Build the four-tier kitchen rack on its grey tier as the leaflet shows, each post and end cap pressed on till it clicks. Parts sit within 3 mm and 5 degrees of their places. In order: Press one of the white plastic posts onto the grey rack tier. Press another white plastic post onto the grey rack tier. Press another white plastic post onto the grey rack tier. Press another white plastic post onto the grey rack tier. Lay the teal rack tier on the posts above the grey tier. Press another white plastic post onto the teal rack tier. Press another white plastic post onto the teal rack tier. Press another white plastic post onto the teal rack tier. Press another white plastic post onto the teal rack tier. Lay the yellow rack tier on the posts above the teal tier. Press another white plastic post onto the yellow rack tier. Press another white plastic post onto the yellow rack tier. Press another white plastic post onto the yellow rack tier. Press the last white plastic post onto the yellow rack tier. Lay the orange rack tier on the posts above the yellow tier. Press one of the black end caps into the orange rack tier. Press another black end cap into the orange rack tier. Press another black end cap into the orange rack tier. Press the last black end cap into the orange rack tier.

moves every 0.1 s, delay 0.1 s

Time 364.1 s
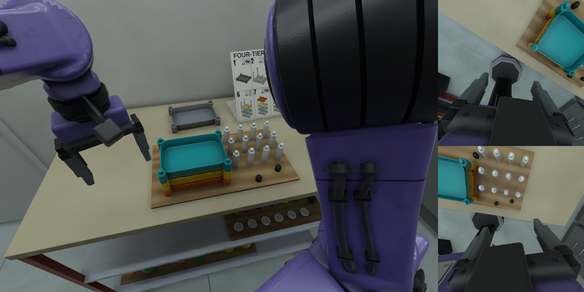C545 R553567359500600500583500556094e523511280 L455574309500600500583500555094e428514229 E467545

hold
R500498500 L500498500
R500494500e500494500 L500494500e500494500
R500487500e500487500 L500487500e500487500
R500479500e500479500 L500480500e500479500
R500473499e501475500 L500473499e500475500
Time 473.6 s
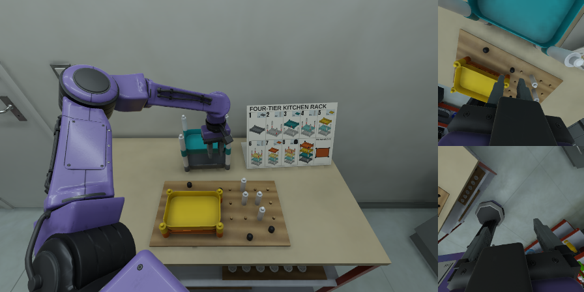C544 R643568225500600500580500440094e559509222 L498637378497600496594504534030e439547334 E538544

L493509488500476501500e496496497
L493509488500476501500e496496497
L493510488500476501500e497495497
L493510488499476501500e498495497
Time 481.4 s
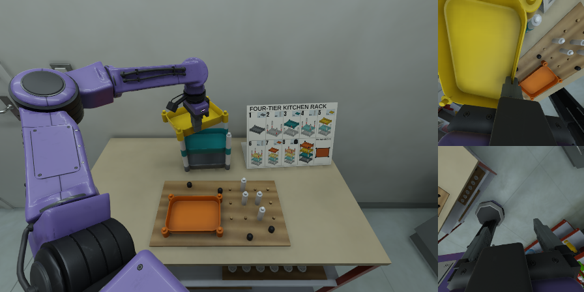C544 R643568225500600500580500440094e559509222 L481614392496600507550508414002e426548328 E538544

L498503527501524500500
L497504528501524500500
L497505529501524500500
L497507529501523500500
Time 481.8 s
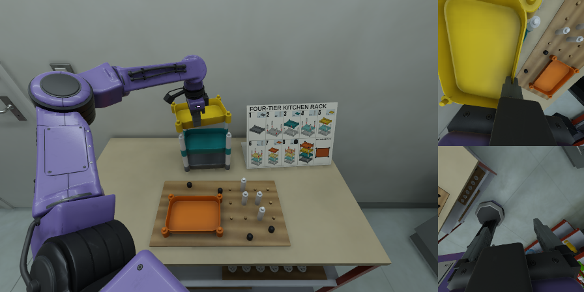C544 R643568224500600500580500440094e559509222 L480615402498600507523508403002e430550332 E538544

L498510525501517500500
L499512519501510500500
L499510511501504500500
hold
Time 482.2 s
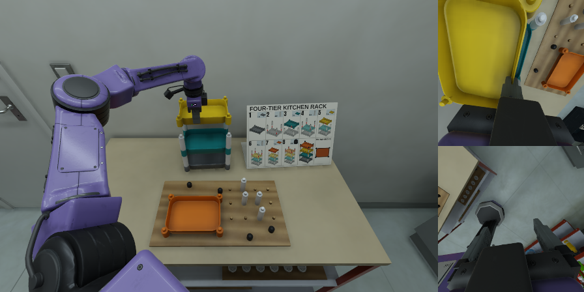C544 R643568224500600500580500440094e559509222 L479619409499600508507508401002e435553334 E538544

L500501501
hold
hold
L501500493
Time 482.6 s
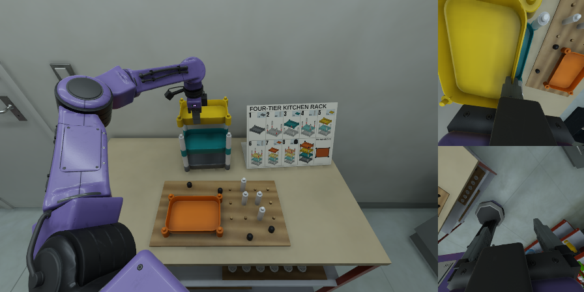C544 R643568225500600500580500440094e559509222 L479619409499600508507508401002e435553335 E538544

L501501485
L502503476e478502492
L502505473501501499500
L501508479
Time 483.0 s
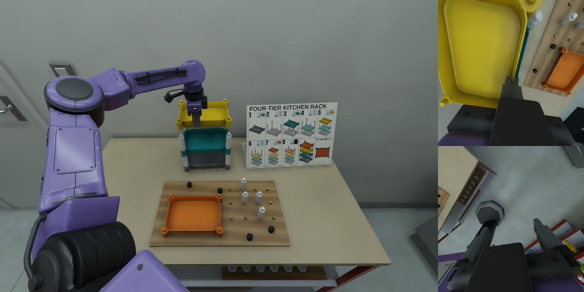C544 R643568225500600500580500440094e559509222 L480621403499600509507509401002e429554332 E538544

L501511488
L500513496
L501514500
L500513501
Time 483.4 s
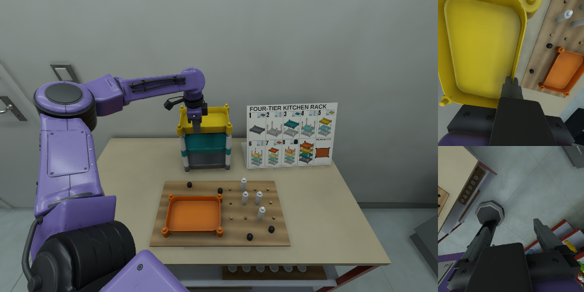C544 R643568224500600500580500440094e559509222 L480625400500600509506509401002e427555332 E538544

L500511500
L499507499500500500500
L500503500
hold
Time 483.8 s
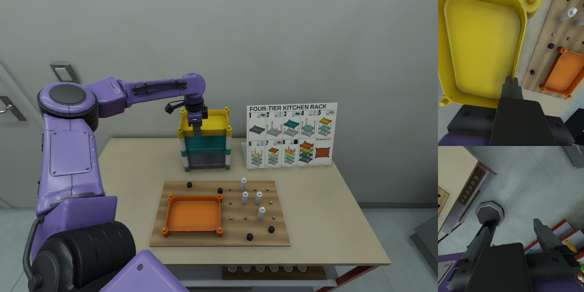C544 R643568225500600500580500440094e559509222 L480627400500600509506509401002e427556333 E538544

hold
hold
L500502500500500499522
hold
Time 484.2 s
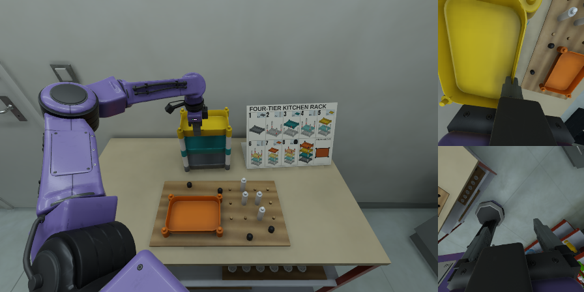C544 R643568225500600500580500440094e559509222 L480627400499600509506509401014e428556333 E538544

hold
hold
L500495500500500500500
L500487500
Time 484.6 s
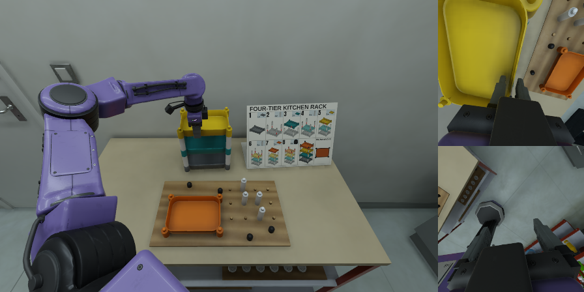C544 R643568225500600500580500440094e559509222 L480628400500600509506509401024e427556332 E538544

L502473498500499500500
L506458495500498499500
L515456485501495497514
L528467471501493495500e493489492
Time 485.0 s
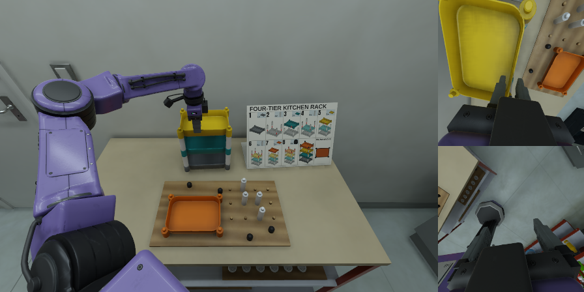C544 R643568224500600500580500440094e559509222 L482616399501600509509509401030e427552330 E538544

L539488460501490493500e491495493
L545508455501489492500
L546522455501488491500
L545531455501487491500
